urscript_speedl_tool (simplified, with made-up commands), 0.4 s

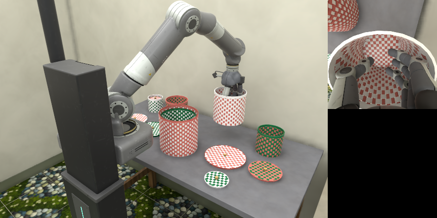R 326 505 1193, 1 100 0, 64 0 77, 50, tips 0 -36 177, 30 23 177, 0 37 178, -30 21 177. Base. Camera 718, -1 41 91, 100 3 0

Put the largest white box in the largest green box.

speedl(in_tool([0.091, -0.126, -0.173, 0.00, 0.00, 0.00]), a=5)
rq_move(125)
set_thumb([0.000, 0.000, 0.000])
set_index([0.000, 0.000, 0.000])
set_middle([0.000, 0.000, 0.000])
set_ring([0.000, 0.000, 0.000])
set_base([0.000, 0.000, 0.000])
